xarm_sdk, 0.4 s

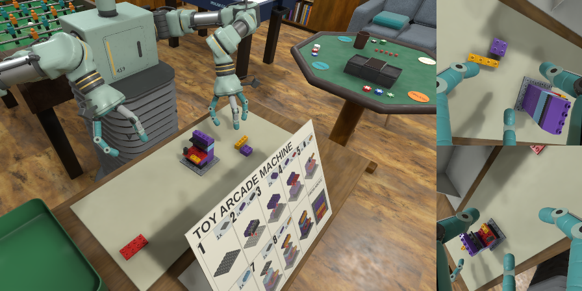R 476 -256 186, 57 12 -82, -80 -17 -58, 87, tips 0 -52 147, 45 25 146, -44 25 147. L 568 53 122, 40 -16 -91, 71 -57 41, 88, tips 0 52 147, 45 -26 147, -45 -26 147. Base. Camera 957 -500 656, -45 56 -69, 75 66 5
right.set_servo_cartesian([475.8, -256.2, 185.7, -144.7, -0.1, -78.0])
right.set_gripper_position(519)
right.move_thumb(0.0, -51.5, 146.7)
right.move_index(44.6, 25.5, 146.5)
right.move_middle(-44.3, 25.4, 146.7)
left.set_servo_cartesian([567.8, 53.5, 122.3, 155.7, -6.6, 54.2])
left.set_gripper_position(525)
left.move_thumb(0.0, 52.1, 146.8)
left.move_index(44.7, -25.9, 146.6)
left.move_middle(-45.0, -25.8, 146.6)
base.move(0.0, 0.0, 0.0)

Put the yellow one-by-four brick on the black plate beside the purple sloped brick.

right.set_servo_cartesian([475.9, -256.1, 185.6, -144.7, -0.1, -78.0])
right.set_gripper_position(520)
right.move_thumb(0.0, -51.8, 146.7)
right.move_index(44.8, 25.5, 146.4)
right.move_middle(-44.1, 26.2, 146.7)
left.set_servo_cartesian([585.0, 77.8, 112.1, 149.6, -4.3, 73.6])
left.set_gripper_position(526)
left.move_thumb(0.0, 51.8, 146.8)
left.move_index(44.9, -26.0, 147.2)
left.move_middle(-45.0, -25.7, 146.6)
base.move(0.1, 0.1, 0.0)
